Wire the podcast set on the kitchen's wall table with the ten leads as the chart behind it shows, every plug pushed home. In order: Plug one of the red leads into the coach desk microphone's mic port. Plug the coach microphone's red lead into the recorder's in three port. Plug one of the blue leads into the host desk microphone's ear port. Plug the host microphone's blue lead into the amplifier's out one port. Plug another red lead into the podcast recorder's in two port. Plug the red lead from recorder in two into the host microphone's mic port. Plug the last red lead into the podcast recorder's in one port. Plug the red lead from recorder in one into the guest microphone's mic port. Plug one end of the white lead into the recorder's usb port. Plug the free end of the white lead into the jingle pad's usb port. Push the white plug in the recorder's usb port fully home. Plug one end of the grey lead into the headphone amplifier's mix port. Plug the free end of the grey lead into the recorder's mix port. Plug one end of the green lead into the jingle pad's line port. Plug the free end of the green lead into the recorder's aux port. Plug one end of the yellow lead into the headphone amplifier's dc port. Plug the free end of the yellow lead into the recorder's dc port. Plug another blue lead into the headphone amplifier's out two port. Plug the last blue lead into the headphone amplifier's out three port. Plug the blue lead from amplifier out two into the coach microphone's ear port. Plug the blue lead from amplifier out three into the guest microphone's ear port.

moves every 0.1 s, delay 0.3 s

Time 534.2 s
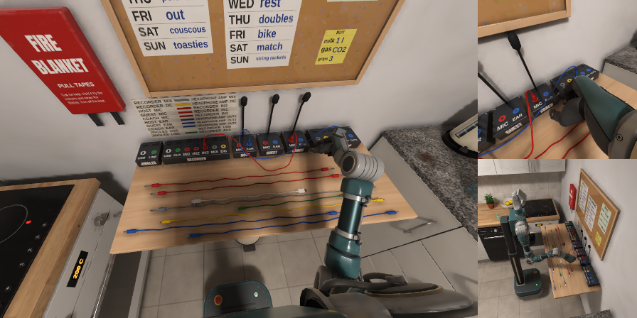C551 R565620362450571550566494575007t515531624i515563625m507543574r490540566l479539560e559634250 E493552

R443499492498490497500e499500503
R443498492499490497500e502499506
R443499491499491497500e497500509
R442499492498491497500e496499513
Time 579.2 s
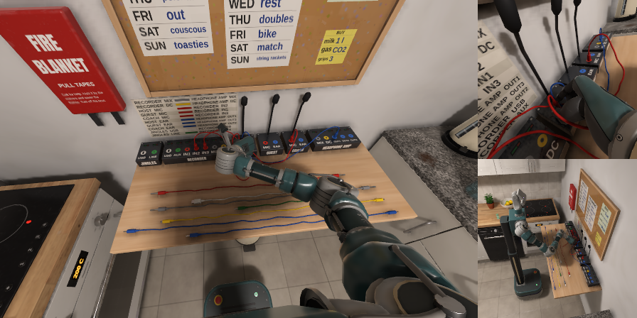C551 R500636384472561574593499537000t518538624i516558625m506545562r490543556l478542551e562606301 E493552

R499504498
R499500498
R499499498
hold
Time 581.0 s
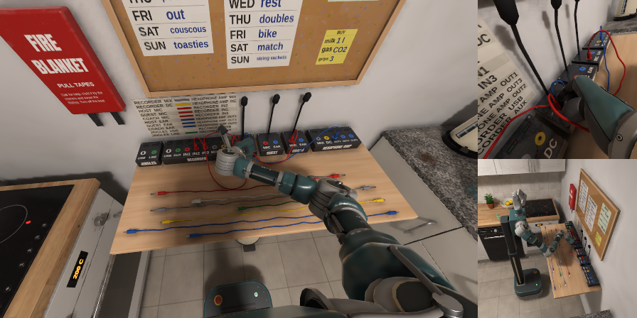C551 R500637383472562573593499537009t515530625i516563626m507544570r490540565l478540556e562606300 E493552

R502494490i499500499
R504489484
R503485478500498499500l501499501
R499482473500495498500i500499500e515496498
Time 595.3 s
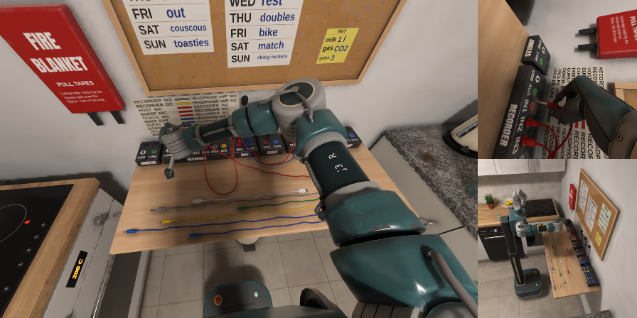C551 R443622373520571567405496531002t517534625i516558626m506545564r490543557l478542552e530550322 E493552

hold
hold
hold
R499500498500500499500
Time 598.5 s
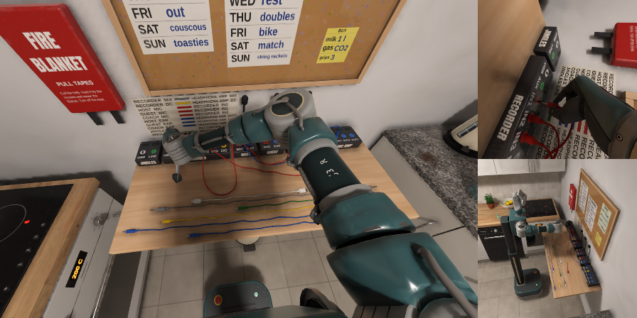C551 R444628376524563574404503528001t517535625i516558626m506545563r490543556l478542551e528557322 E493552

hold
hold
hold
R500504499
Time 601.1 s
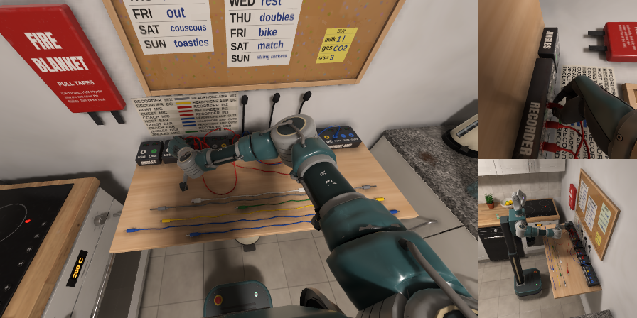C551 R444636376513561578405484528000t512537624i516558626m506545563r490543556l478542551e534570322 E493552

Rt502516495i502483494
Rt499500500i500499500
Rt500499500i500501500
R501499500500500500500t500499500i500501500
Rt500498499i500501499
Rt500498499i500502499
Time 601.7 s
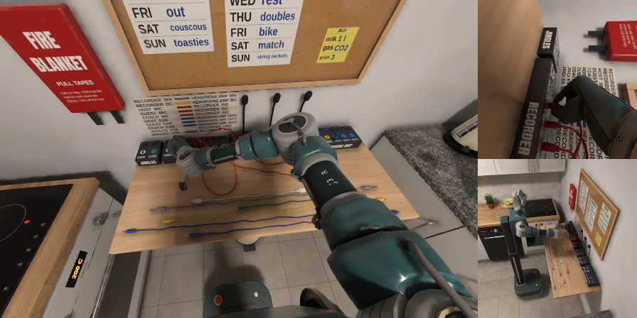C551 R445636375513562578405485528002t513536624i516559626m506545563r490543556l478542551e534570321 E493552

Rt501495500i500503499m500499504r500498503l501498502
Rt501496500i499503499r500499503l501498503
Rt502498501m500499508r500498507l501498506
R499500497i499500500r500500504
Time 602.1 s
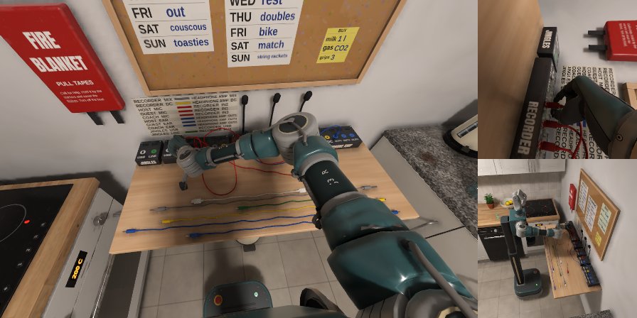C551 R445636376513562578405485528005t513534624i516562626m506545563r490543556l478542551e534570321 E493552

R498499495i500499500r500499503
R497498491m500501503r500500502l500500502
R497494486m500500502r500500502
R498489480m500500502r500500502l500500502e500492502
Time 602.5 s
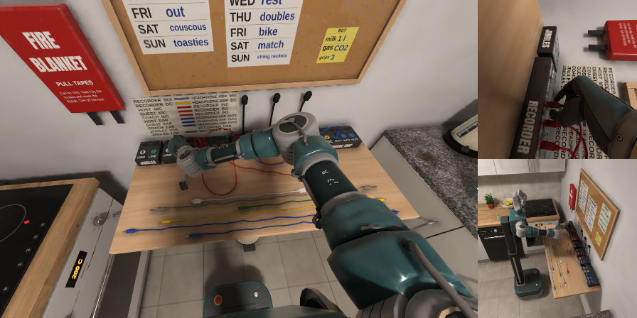C551 R445636375513562578405485528008t515531624i515565625m507543571r490541562l478539557e534570321 E493552

R502483475500501501500m500500502r500500502
R510479472499504501500l501500501
R522477471497507502500r500499501
R533477471496509502500r500499501e525486502
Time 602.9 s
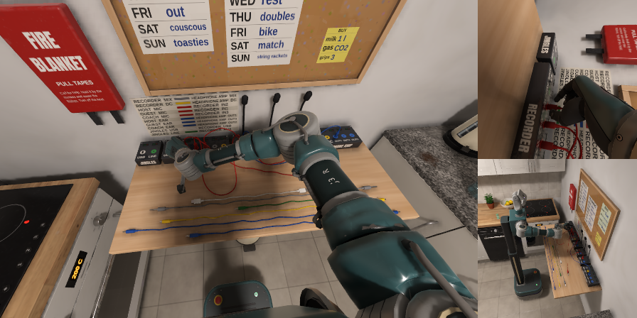C551 R444633369513562578405485528008t515531625i516564625m507543573r490541564l478539559e535567321 E493552

R540478473496511502500e529487501
R544480477496512502500e530490499
R547486483496512502500e535491498
R551491490495512502500e539493495
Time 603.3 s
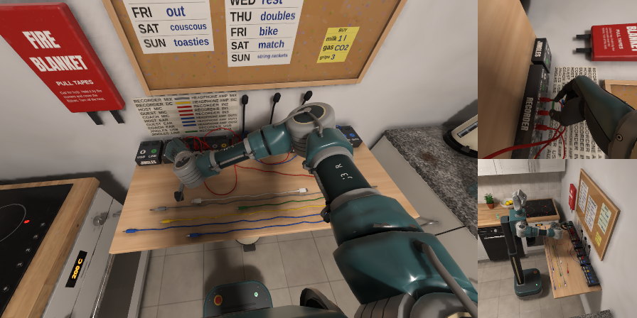C551 R455624358518565574409483537008t515531625i516564625m507543574r490540566l479539560e545562322 E493552

R554496495495512502500e543495492
R555498498496512503500e545496489
R555500499496512502500e546498486
R555500500495512502500e544497483
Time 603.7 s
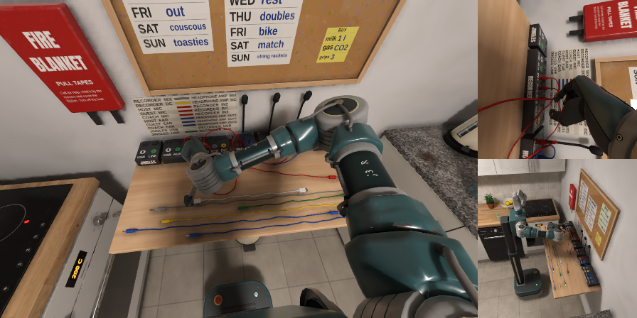C551 R475619351527571566417483553008t515531625i516564625m507543574r490540566l479539560e561559320 E493552

R555499500495512502500e545495480
R555500500496511502500e544494477
R555499500496511502500e545495473
R556500499495511502500e542494470
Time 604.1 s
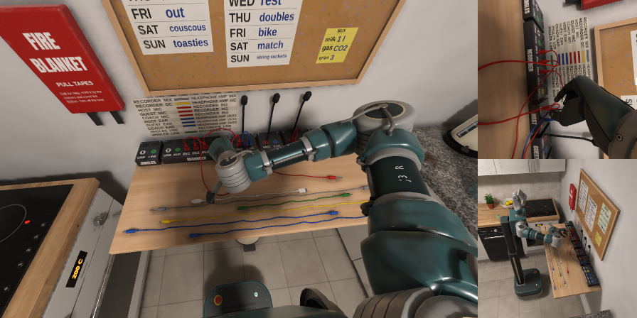C551 R497619351534576556427483567008t515531625i516564625m507543574r490540566l479539560e579558314 E493552

R556499499495512502500e543492467
R555499500496512502500e538493466
R555499500496512502500e538496462
R555499500496511503500e535496459
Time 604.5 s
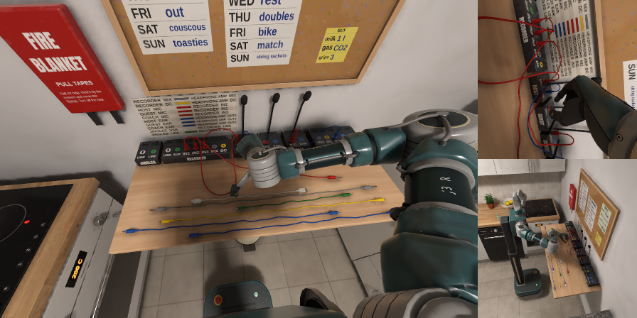C551 R520619351539580545439486578008t515531625i516564625m507543574r490540566l479539560e597555302 E493552

R556499500495511503500e532495458
R556498500496511502500e528493459
R555500499496511502500
R555500499496512502500
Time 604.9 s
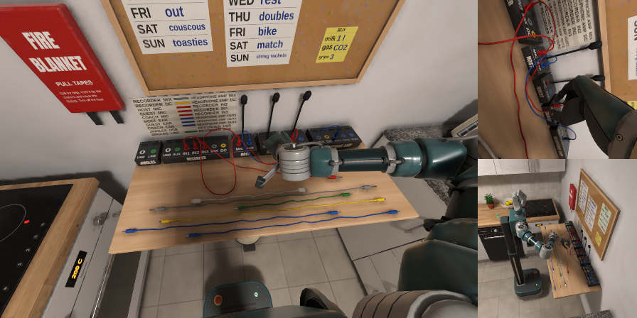C551 R540619350542584535452488587008t515531625i516564625m507543574r490540566l479539560e608554290 E493552

R555504499495512502500
R554509498495511502500
R551515497496511503500
R548521495496511502500
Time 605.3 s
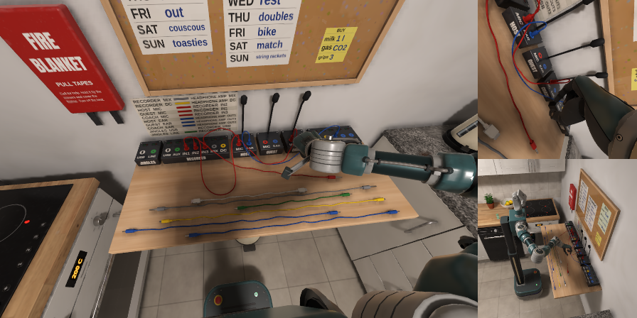C551 R566619350544588521469493595008t515531625i516564625m507543574r490540566l479539560e619552271 E493552

R540525495497509502500
R528527496498506501500
R516525497499504501500
R505519498
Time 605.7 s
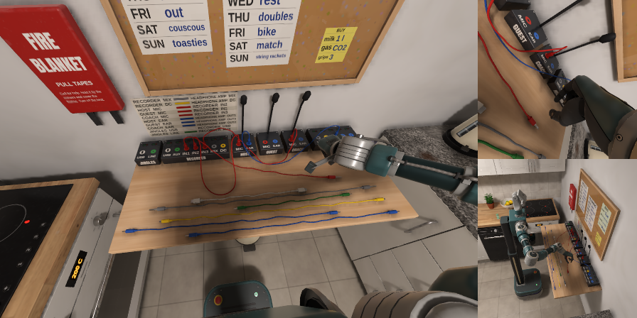C551 R587627349542590508484498599008t515531625i516564625m507543574r490540566l479539560e622554262 E493552

R500511499
hold
hold
hold
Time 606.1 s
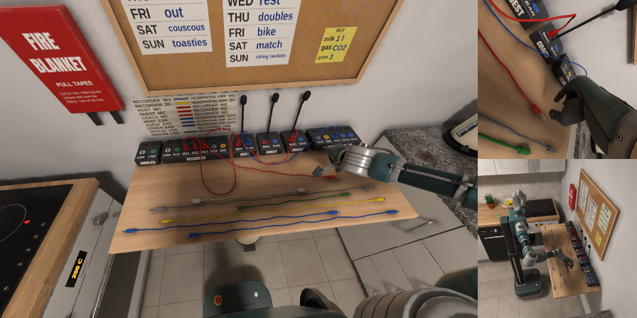C551 R593636348541591505489500599008t515531625i516564625m507543574r490540566l479539560e621555262 E493552

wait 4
R499499500
hold
hold
hold
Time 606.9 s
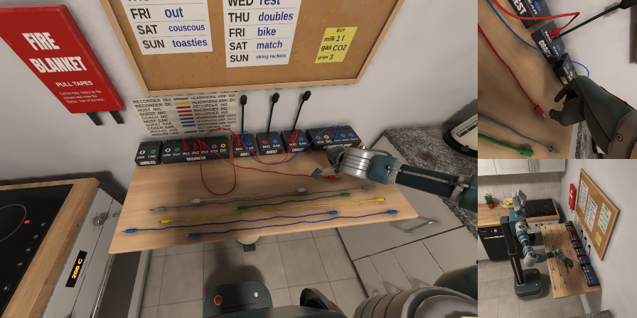C551 R593636348542591505489500599008t515531625i516564625m507543574r490540566l479539560e621555262 E493552

R499506496500504500500
R499513493500507499500
R498519492499509499500e495503515
R498520493500509500500e494501517
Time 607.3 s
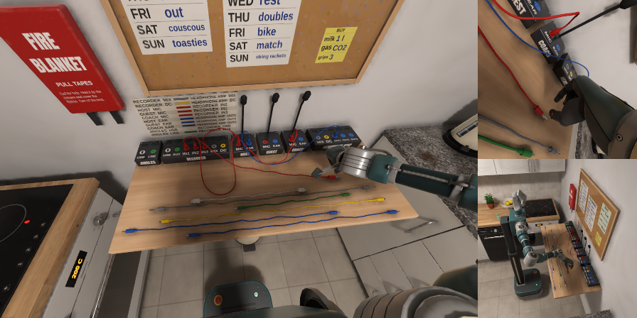C551 R593636348542591505489499599008t515531625i516564625m507543574r490540566l479539560e621555263 E493552

R498517496500506500500e495502513
R499513497
R500508498
R500505498
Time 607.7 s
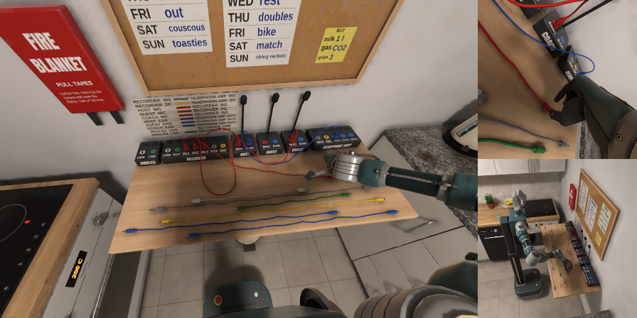C551 R593644345542591499501500600008t515531625i516564625m507543574r490540566l479539560e619556269 E493552

R499502499
hold
hold
Rt501505500i500497501
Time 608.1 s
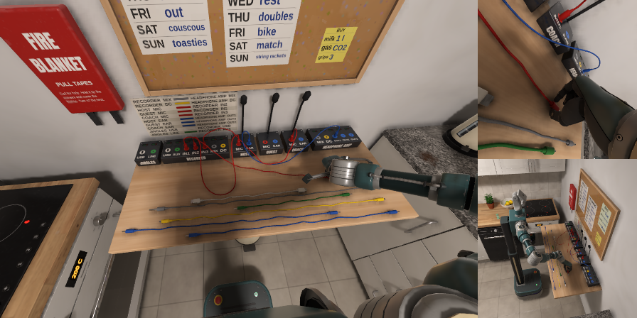C551 R593647345542591499502500600008t514531625i516564625m507543574r490540566l479539560e619557270 E493552

hold
Rt501506500i500496500
Rt501505500i501493500
Rt501500500
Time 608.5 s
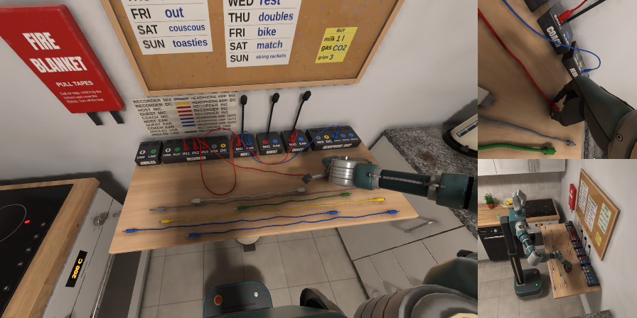C551 R593647346543591499502500600004t514534625i515562626m507543574r490540566l479539560e619557270 E493552

Rt501504498i501495498
Rt501509497i501492496m500500498r500500498l500500498
Rt501514495i502488495m500500497r500500497
Rl501500497
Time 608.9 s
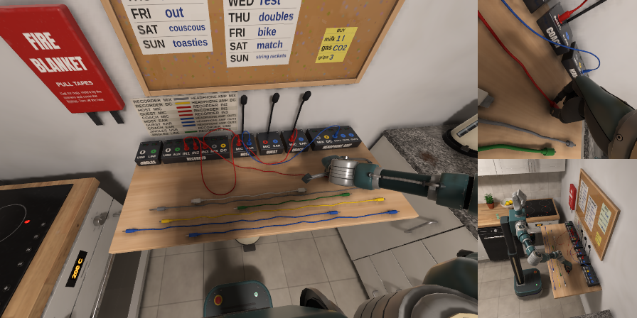C551 R593647346543591499502500600002t515534625i516560627m507543574r490540566l479539560e619557270 E493552

Rm500500497r500500497
Rt501511496m500500497r500500497l501501497
Rm500500497
Rm500500497r500500497l500500498
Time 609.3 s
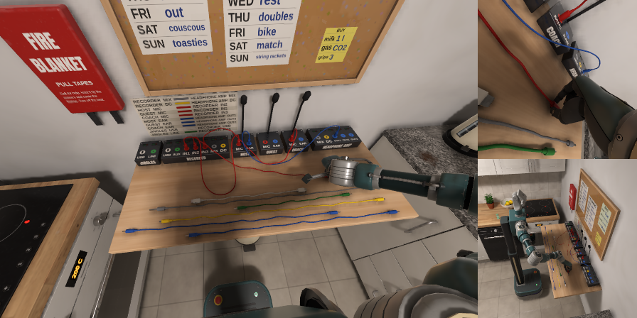C551 R593647346543591499502500600000t515536624i516560625m507544571r490540563l479539557e619557270 E493552

R499500498m500500497l500500498
R499499498m500500497r500501497l500500498
R499496498
R498492498t501509497i501490497m500500497r500501498l500501498
R496486499t501506499i501494499r500501499
R493480498501498500500t501505499i501495499m500501499r499502500l500501500
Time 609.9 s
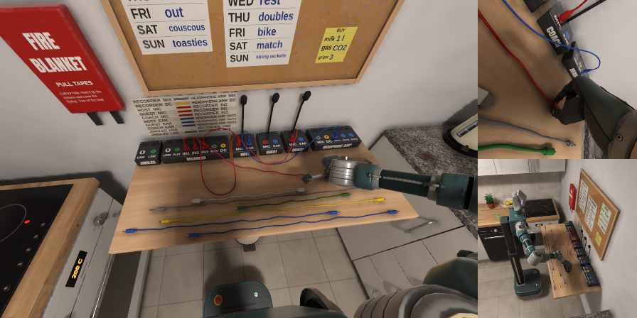C551 R593647345542591499502500600000t515536624i516560625m507544566r490540558l479540553e619557270 E493552

R488474498501496500500m500500501l500500501
R483470497502495500500m499500502r500500501l500500502
R478471498502495500500r500500501
R472477498502494501500
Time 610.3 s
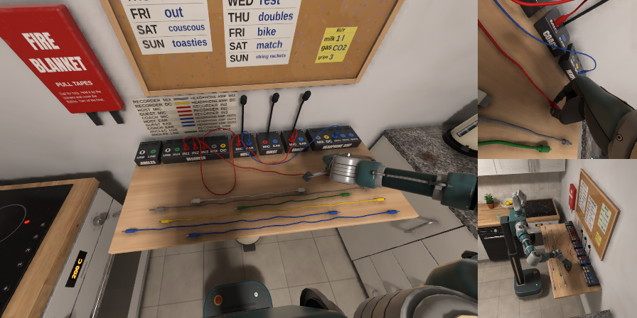C551 R591641345542591500500500600002t515536624i516560626m507544564r490542557l478541552e620555267 E493552

R466485500502494501500
R462493502502494500500
R459498503502494500500
R458500503502494501500e488501527
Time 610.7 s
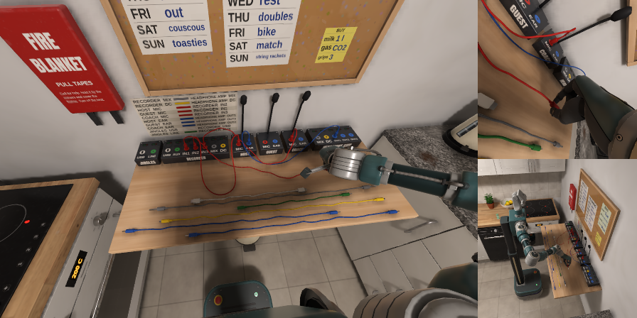C551 R582631345541591506492497600002t515535624i516560626m506544566r490542559l478541553e620554267 E493552

R458500502502495501500e487499528
R459499502502495500500
R460500503502494500500
R463500506502494501500
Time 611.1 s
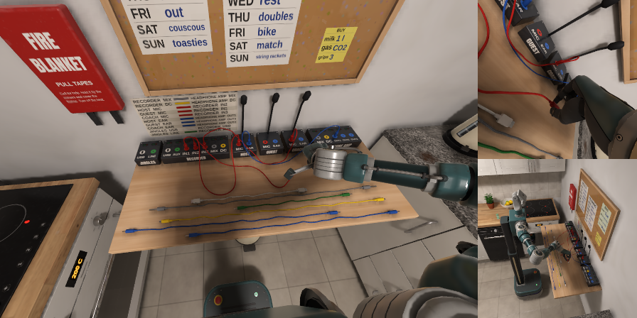C551 R566630347540591512484494599002t515535624i516560626m506544566r490542559l478541553e615555278 E493552

R469499513503494501500
R478499522503494501500
R486500529502494501500e488497515
R492499535502494501500t501506498m500500501r500500501
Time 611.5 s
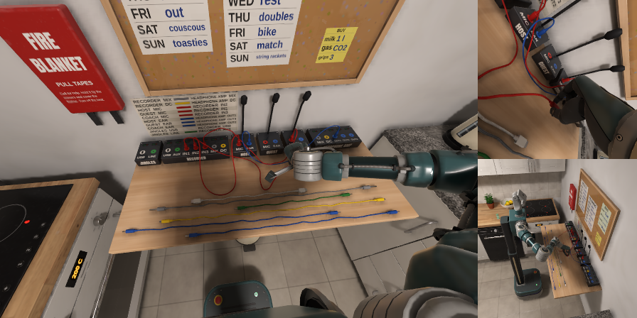C551 R550630349538591518477491597002t515535624i516560626m506544566r490542559l478541553e608557289 E493552

R494499538503494500500t502508498i501493498r500499500
R495499538503494500500i501492497m500500499r500500499l501500499
R495501534502495501500t502510497i501491497m500501498r500501498
R496503529502496501500t501511497i501490497r500501498l500501498
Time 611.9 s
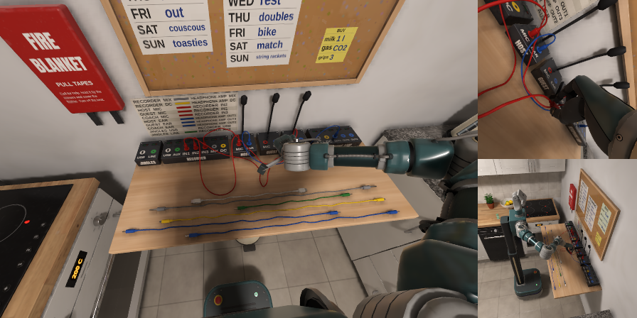C551 R545630362536590524468488594001t515536624i516560626m506544566r490542559l478541554e604556295 E493552

R497506520502497500500t501512496i501489496m500501498r500501498
R498506510501498500500t501510497i501491497
R499505503t501506498i501494498e497500503
Rt501505499i501496499m500499501r500500501l501499501
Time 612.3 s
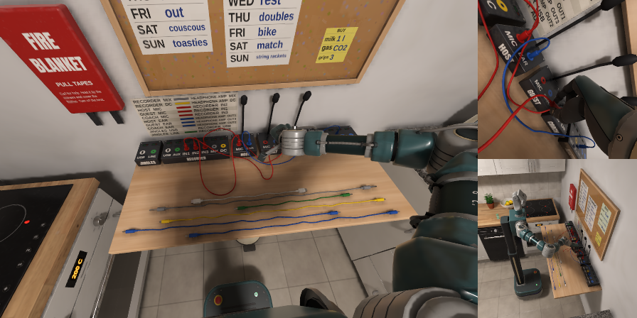C551 R544632376534590528463485592001t515536624i516559626m506545564r490542557l478541552e600557299 E493552

R499500499501499500500m500499502r500499502
Rm500499503l501499502
hold
hold
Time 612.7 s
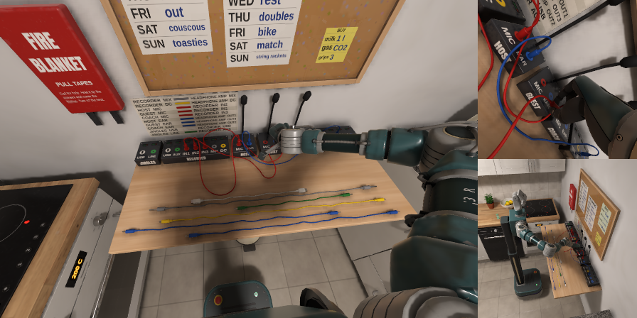C551 R544633378533590529461485591002t515535625i516560626m506545564r490543557l478541552e599557299 E493552

R499504498t500505498r500500501
R499508498m500500501l500500501
R500509498r500500501
R500508498t501504499m500500501
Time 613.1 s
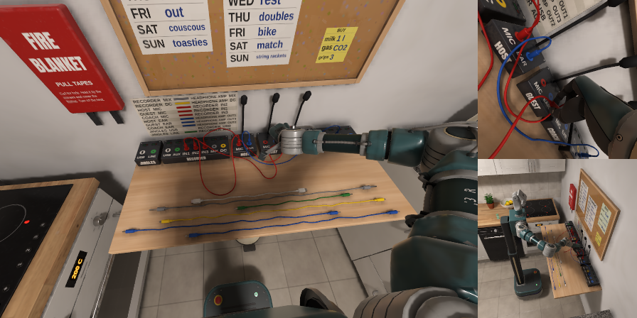C551 R544633378533590530461484591002t515536625i516560626m506544566r490542559l479541553e599557299 E493552

R500507498500500499500
R499505499501501498500
R498505498503502493500i500496499m500500501r500499501
R497505498505502488500l501499501
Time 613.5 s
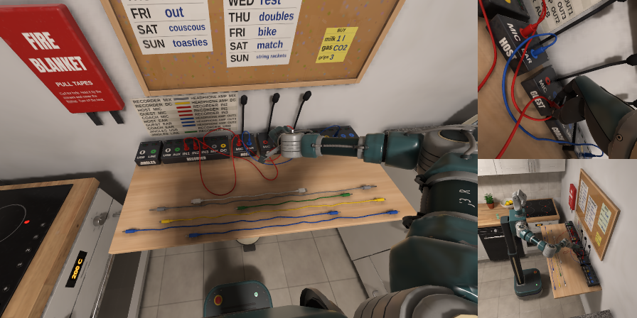C551 R544637378533589530461484591002t515535624i516560626m506544567r490542560l478541554e599559299 E493552

R496505498506503485500i500497499
R497505498506503484500m500500501r500500501e480507515
R497504497506503485500t502503499l500500501e481505514
R498504498505502487500m500500501
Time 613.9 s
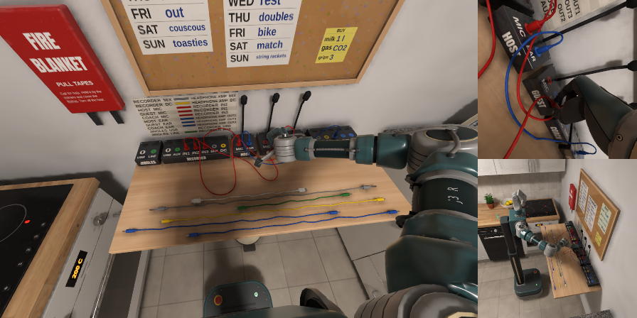C551 R544638378543584534461484591002t515535624i515560626m506544568r490541561l479540555e596561302 E493552

R498503498503501492500
R499502498501501496500m500500501
hold
hold
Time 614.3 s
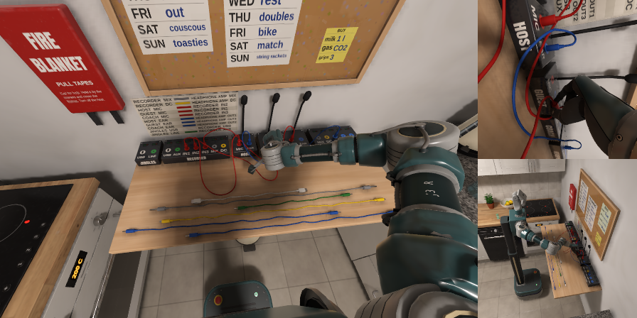C551 R543638378560570538461484591002t515535624i515560626m506544569r490541561l478540556e589563307 E493552

R500499498t502505499i501495499m500500501r500500501
R500497498t502510497i501490497m500500499r499500500
R500491498t503516495i503484494m500500497r500501498l500501498
R499486496t502512496i502488496l501501498
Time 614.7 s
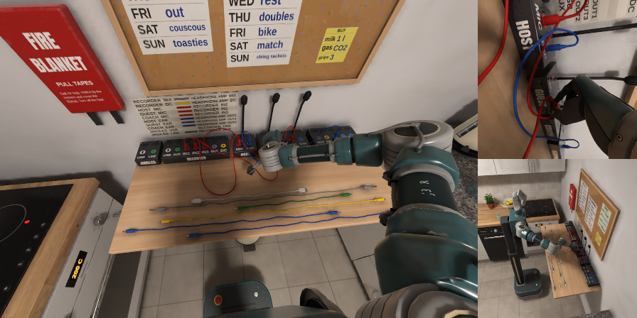C551 R543638378561570538461484591002t515535624i515561626m506544570r490541562l478540556e588563308 E493552

R499482493501501502500t501508498i501493498m500500497r500501497l501501498
R498482491502503505500m500500497r500501497l500501498
R499484491503506509500
R499487492504508512500m500501498l500500498
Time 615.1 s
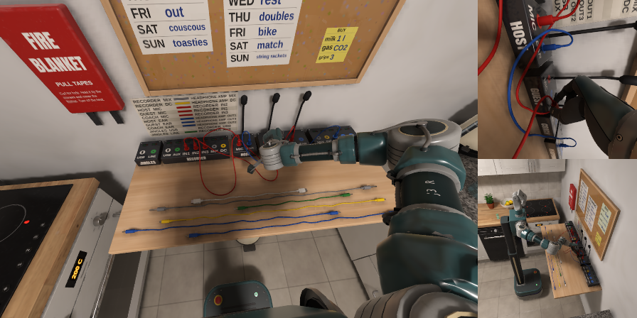C551 R543634376560570538462484591001t516536624i516560625m506544567r490542560l479541554e590561306 E493552

R499490493505509514500e506500495
R499492494506510515500
R498492494506511516500
R498492494506511516500
